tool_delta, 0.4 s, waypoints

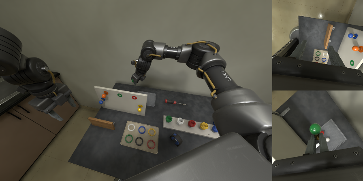R 0 444 541, -21 93 30, 64 -10 76, 11. L -313 352 225, 0 100 0, 30 0 95, 64. Base. Head -19 45. Camera 682, 0 70 71, 100 0 0

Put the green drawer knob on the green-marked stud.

R532401450506505422489 L500500500 B500500500
